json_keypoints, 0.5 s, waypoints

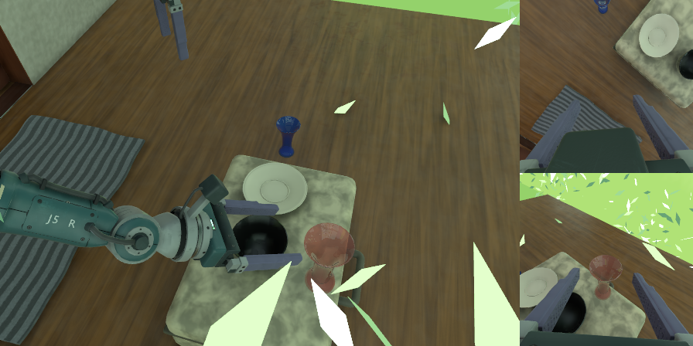R 225 -460 377, 85 -14 -51, -16 -99 0, 80. L 238 -37 464, 0 0 -100, 0 -100 0, 80. Camera 46 -718 911, 31 55 -78, 87 -49 0
{"right": {"points": [123.0, -444.1, 438.5, 232.7, -411.1, 377.0, 216.7, -509.8, 376.8]}, "left": {"points": [238.3, -37.4, 583.9, 238.2, -87.3, 463.8, 238.1, 12.7, 463.9]}}

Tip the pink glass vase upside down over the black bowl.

{"right": {"points": [123.0, -444.2, 363.4, 232.7, -411.1, 301.9, 216.7, -509.8, 301.8]}, "left": {"points": [238.2, -37.4, 508.6, 238.2, -87.3, 388.5, 238.1, 12.7, 388.6]}}
